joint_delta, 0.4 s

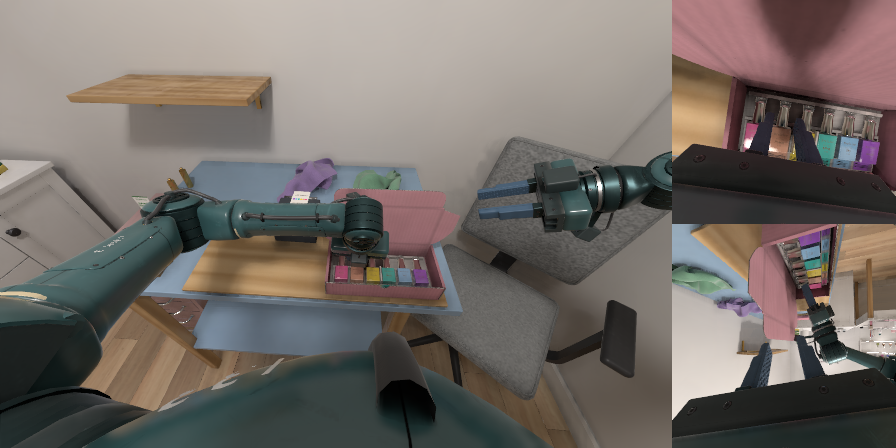R joints 76 67 -75 100 137 -54 102, 485 -184 243, 17 87 -47, -97 7 -22, 36. L joints 68 21 -84 107 47 -93 88, 456 36 65, 38 4 -93, 10 -100 0, 28. Torso joints 381. Base. Camera 109 16 512, 70 15 -70, 20 -98 0

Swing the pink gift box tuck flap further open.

R527337481296534349415497 L546624535661559533374508 T501 B500500500
